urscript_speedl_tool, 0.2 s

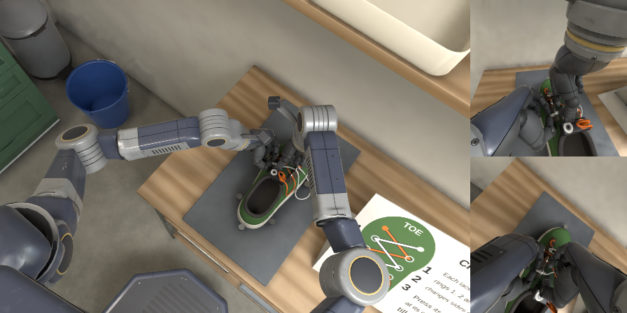R 173 899 332, -39 81 -44, 54 58 61, 8, tips 18 30 107, 18 63 109, 6 43 74, -10 40 66, -22 39 59. L 150 911 344, 38 79 -47, -53 -23 -82, 0, tips 17 -37 106, 20 -52 108, 7 -45 65, -10 -42 58, -21 -41 53. Base. Camera 1011, 6 93 37, 100 -6 0

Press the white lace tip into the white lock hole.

speedl(in_tool([0.000, -0.007, -0.050, 0.00, 0.00, 0.00]), a=5) # right
rq_move(240) # right
set_thumb([0.000, 0.016, -0.004]) # right
set_index([0.000, -0.006, 0.002]) # right
set_middle([0.000, 0.000, 0.000]) # right
set_ring([0.000, 0.000, 0.000]) # right
set_little([0.000, 0.000, 0.000]) # right
speedl(in_tool([-0.036, 0.008, -0.019, 0.02, -0.04, -0.13]), a=5) # left
rq_move(255) # left
set_thumb([0.000, 0.000, 0.000]) # left
set_index([0.000, 0.000, 0.000]) # left
set_middle([0.000, 0.003, 0.006]) # left
set_ring([0.000, 0.003, 0.005]) # left
set_little([0.001, 0.005, 0.006]) # left
set_base([0.000, 0.000, 0.00])
